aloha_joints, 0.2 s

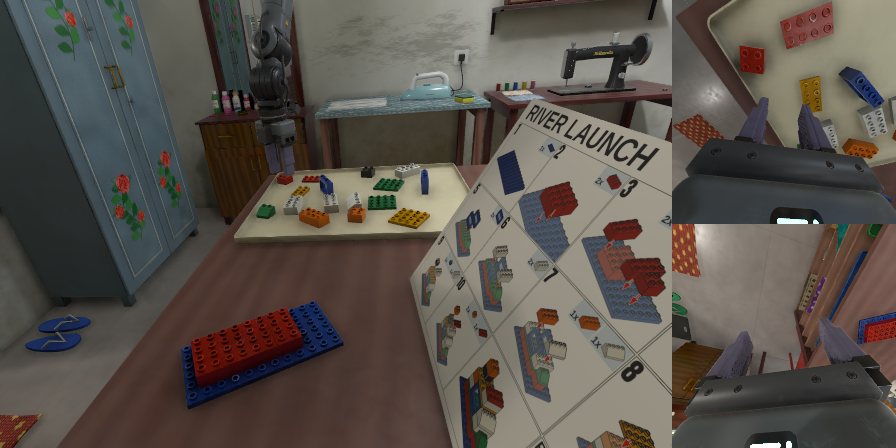R joints -22 4 -15 119 -15 -97 31, 280 -147 213, 0 0 -100, 0 100 0, 94. L joints -67 41 -21 102 6 -30 -19, -97 336 66, 0 0 -100, 87 49 0, 43. Torso joints 662. Base. Camera 809 172 351, -85 28 -45, 35 93 -9
[-1.162, 0.716, -0.372, 1.787, 0.105, -0.522, -0.326, 0.46, -0.389, 0.076, -0.267, 2.084, -0.270, -1.693, 0.543, 1.00, 0.662, 0.000, 0.000, 0.000]

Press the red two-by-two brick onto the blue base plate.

[-1.150, 0.781, -0.515, 1.698, 0.221, -0.421, -0.230, 0.46, -0.389, 0.077, -0.266, 2.082, -0.270, -1.692, 0.543, 1.00, 0.662, 0.000, 0.000, 0.000]
